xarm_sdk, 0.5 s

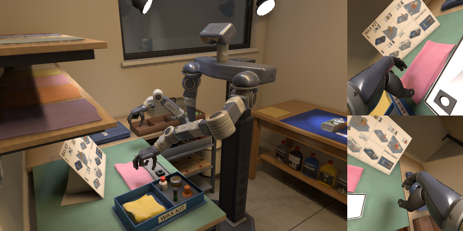R 412 -361 981, 17 -8 -98, 87 -45 19, 36, tips 15 21 124, 24 72 126, 6 72 125, -10 41 66, -21 39 60. L 522 -10 891, 13 -10 -99, -86 49 -16, 66, tips 15 -6 124, 24 -87 125, 6 -87 125, -10 -40 66, -21 -39 59. Base. Camera 955 988 1576, -49 -80 -35, -85 53 -3
right.set_servo_cartesian([411.7, -360.8, 981.3, 168.9, -0.5, 62.5])
right.set_gripper_position(318)
right.move_thumb(15.1, 21.4, 124.1)
right.move_index(23.6, 72.3, 125.6)
right.move_middle(6.5, 72.5, 125.1)
right.move_ring(-9.9, 40.7, 65.7)
right.move_little(-21.3, 39.3, 59.8)
left.set_servo_cartesian([521.9, -10.5, 891.5, -170.5, -1.5, -119.8])
left.set_gripper_position(586)
left.move_thumb(15.1, -6.1, 124.4)
left.move_index(23.5, -87.2, 125.1)
left.move_middle(6.5, -87.3, 125.1)
left.move_ring(-9.8, -40.1, 66.0)
left.move_little(-21.2, -39.0, 59.3)
base.move(0.0, 0.0, 0.0)

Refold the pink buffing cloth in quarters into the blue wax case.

right.set_servo_cartesian([347.4, -410.6, 1002.8, 170.6, -0.4, 49.3])
right.move_thumb(15.2, 21.3, 124.1)
right.move_ring(-10.0, 40.6, 65.2)
right.move_little(-21.1, 39.4, 59.9)
left.set_servo_cartesian([530.8, -31.1, 899.1, -171.7, -0.6, -133.1])
left.set_gripper_position(583)
left.move_thumb(15.2, -6.2, 124.4)
left.move_index(23.4, -87.4, 124.9)
left.move_middle(6.4, -87.5, 125.1)
left.move_ring(-9.9, -40.0, 65.0)
left.move_little(-20.9, -38.9, 59.4)
base.move(0.0, 0.1, 0.0)
